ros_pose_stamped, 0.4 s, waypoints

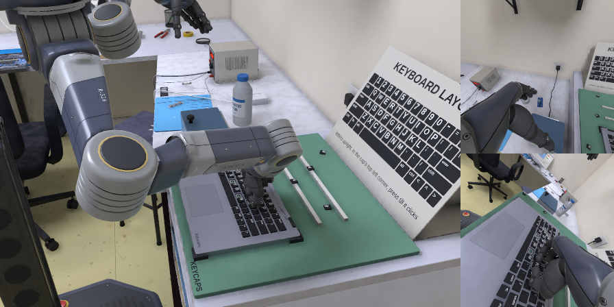R 403 -312 29, 0 0 -100, 23 97 0, 4, tips 18 33 107, 19 59 108, 7 45 64, -10 42 58, -22 41 52. L 451 137 283, 16 -48 -86, -91 -41 6, 96, tips 15 12 123, 21 -106 124, 4 -106 125, -13 -107 122, -28 -104 102. Base. Camera 46 -962 607, 36 77 -53, 90 -43 0
right_pose: {position: {x: 0.4028, y: -0.3123, z: 0.0288}, orientation: {x: 0.117, y: 0.993, z: 0.000, w: 0.000}}
right_gripper: {position: 0.0039}
right_thumb: {thumb_x: 0.0180, thumb_y: 0.0328, thumb_z: 0.1066}
right_index: {index_x: 0.0187, index_y: 0.0588, index_z: 0.1084}
right_middle: {middle_x: 0.0065, middle_y: 0.0446, middle_z: 0.0644}
right_ring: {ring_x: -0.0097, ring_y: 0.0416, ring_z: 0.0576}
right_little: {little_x: -0.0217, little_y: 0.0415, little_z: 0.0518}
left_pose: {position: {x: 0.4514, y: 0.1367, z: 0.2827}, orientation: {x: 0.814, y: -0.518, z: 0.204, w: 0.164}}
left_gripper: {position: 0.0960}
left_thumb: {thumb_x: 0.0150, thumb_y: 0.0120, thumb_z: 0.1231}
left_index: {index_x: 0.0211, index_y: -0.1056, index_z: 0.1242}
left_middle: {middle_x: 0.0040, middle_y: -0.1062, middle_z: 0.1253}
left_ring: {ring_x: -0.0126, ring_y: -0.1069, ring_z: 0.1215}
left_little: {little_x: -0.0282, little_y: -0.1044, little_z: 0.1022}
base: {forward: 0.0000, left: 0.0000, turn_left: 0.000}

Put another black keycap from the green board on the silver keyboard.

right_pose: {position: {x: 0.4025, y: -0.3117, z: 0.0245}, orientation: {x: 0.115, y: 0.993, z: 0.000, w: 0.000}}
right_gripper: {position: 0.0005}
right_thumb: {thumb_x: 0.0180, thumb_y: 0.0343, thumb_z: 0.1061}
right_index: {index_x: 0.0191, index_y: 0.0554, index_z: 0.1067}
right_middle: {middle_x: 0.0065, middle_y: 0.0441, middle_z: 0.0646}
right_ring: {ring_x: -0.0097, ring_y: 0.0417, ring_z: 0.0576}
right_little: {little_x: -0.0211, little_y: 0.0406, little_z: 0.0524}
left_pose: {position: {x: 0.4515, y: 0.1366, z: 0.2827}, orientation: {x: 0.814, y: -0.518, z: 0.203, w: 0.165}}
base: {forward: 0.0001, left: 0.0000, turn_left: 0.000}
